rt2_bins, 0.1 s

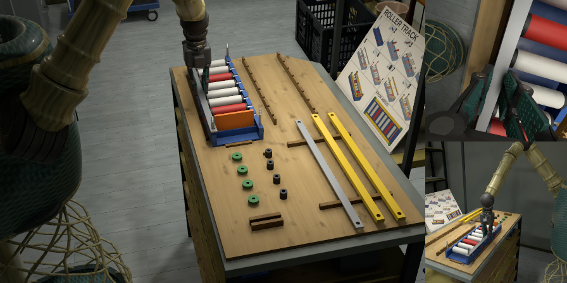R 614 58 85, 0 0 -100, 96 -27 0, 20. Base. Camera 11 -1339 989, 33 73 -60, 89 -45 -5

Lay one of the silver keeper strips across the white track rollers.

0 128 128 128 128 128 128 176 128 128 128
